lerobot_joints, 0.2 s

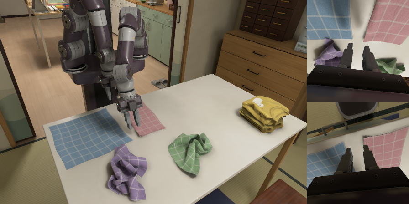R joints -23 24 -4 148 17 12 10, 282 -79 851, 0 6 -100, 6 100 6, 29. L joints -36 51 1 80 -20 36 46, 531 -96 849, 30 3 -95, 8 100 6, 27. Torso joints 625. Base. Camera 1132 -415 1420, -68 47 -56, 55 84 4
{"right_j1.pos": -23.4, "right_j2.pos": 23.8, "right_j3.pos": -4.3, "right_j4.pos": 148.1, "right_j5.pos": 17.0, "right_j6.pos": 11.6, "right_j7.pos": 10.2, "right_grip.pos": 31, "left_j1.pos": -35.9, "left_j2.pos": 51.5, "left_j3.pos": 0.6, "left_j4.pos": 79.6, "left_j5.pos": -20.0, "left_j6.pos": 36.4, "left_j7.pos": 45.7, "left_grip.pos": 29, "t1.pos": 624.8, "forward.pos": 0.0, "left.pos": 0.0, "turn_left.pos": 0.0}

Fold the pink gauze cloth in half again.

{"right_j1.pos": -23.7, "right_j2.pos": 22.5, "right_j3.pos": -5.3, "right_j4.pos": 147.4, "right_j5.pos": 8.2, "right_j6.pos": 14.6, "right_j7.pos": 16.4, "right_grip.pos": 32, "left_j1.pos": -34.3, "left_j2.pos": 48.6, "left_j3.pos": 0.9, "left_j4.pos": 82.7, "left_j5.pos": -17.0, "left_j6.pos": 34.9, "left_j7.pos": 39.0, "left_grip.pos": 29, "t1.pos": 624.9, "forward.pos": 0.0, "left.pos": 0.0, "turn_left.pos": 0.0}
